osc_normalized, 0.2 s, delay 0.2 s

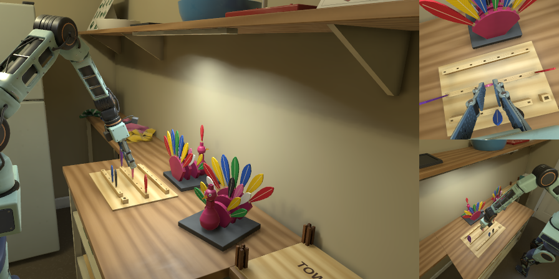R 498 387 953, 34 1 -94, 3 -100 0, 23. Base. Camera 138 -910 1436, 47 84 -27, 87 -48 3

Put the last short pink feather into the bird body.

[0.041, -0.111, 0.128, 0.000, 0.000, 0.000, 1.00, 0.000, 0.000, 0.000]
